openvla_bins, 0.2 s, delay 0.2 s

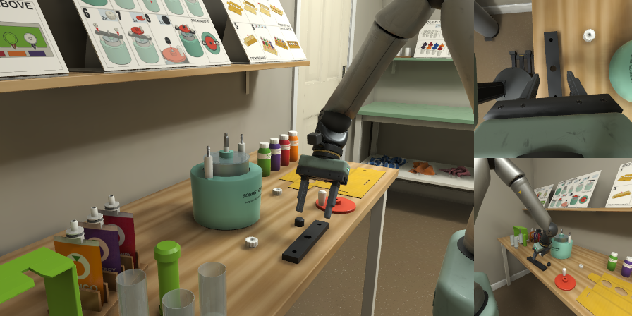R 176 119 885, -26 95 -17, -85 -14 50, 56. Camera 424, 0 -96 -27

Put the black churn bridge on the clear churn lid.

123 145 125 128 128 128 129
